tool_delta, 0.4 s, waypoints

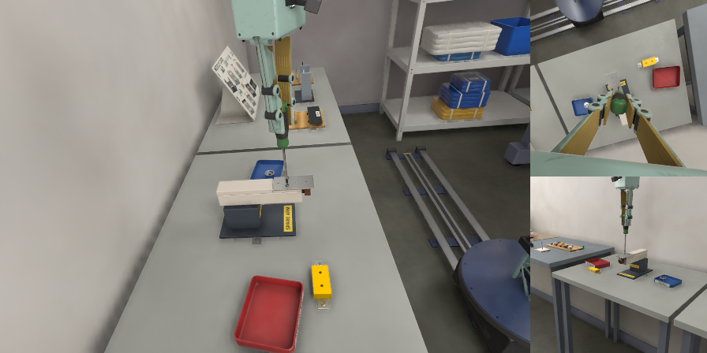R 3 260 565, 0 100 0, -47 0 -88, 30. Camera 570, -7 58 81, 99 11 0

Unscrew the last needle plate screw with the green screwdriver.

R500498499501500575492
